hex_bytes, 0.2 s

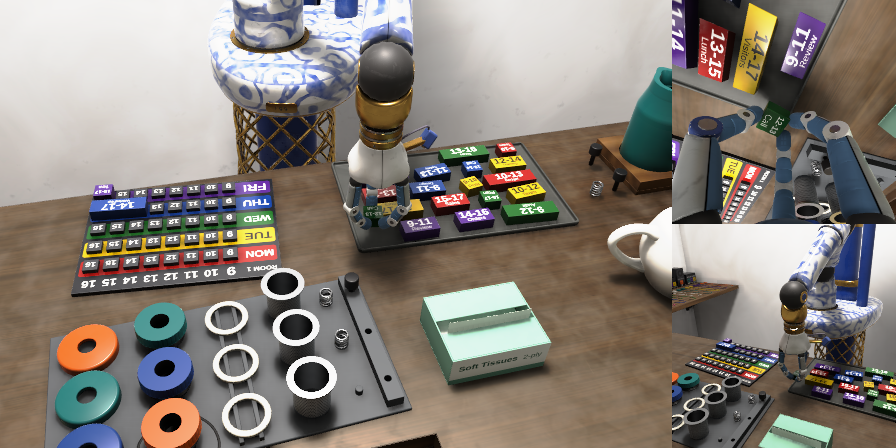R 67 642 741, 0 100 3, 6 3 -100, 27, tips 0 -35 147, 14 7 147, -12 6 147. Base. Camera 706, 1 66 75, 100 -1 0

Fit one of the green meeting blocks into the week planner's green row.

6B67D473E7FB8017E6EAB800800800800800800800800800800800800
